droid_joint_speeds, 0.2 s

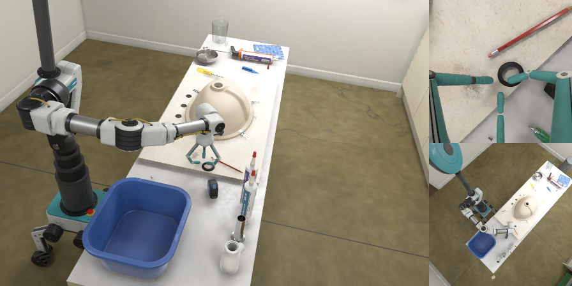R joints 98 9 -103 55 -81 81 -54, 666 41 18, 0 0 -100, 16 -99 0, 33, tips 0 -23 167, 20 12 168, -20 12 168. Torso joints 269. Base. Camera 887 -1201 1228, -11 75 -65, 98 20 7

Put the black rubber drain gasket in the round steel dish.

[-0.08, -0.01, -0.02, -0.02, -0.04, -0.07, -0.01, 0.81, 0.000, 0.000, 0.000, 0.000, 0.000, 0.000, 0.000, 0.000, 0.000, 0.000, 0.000, 0.000, 0.00]
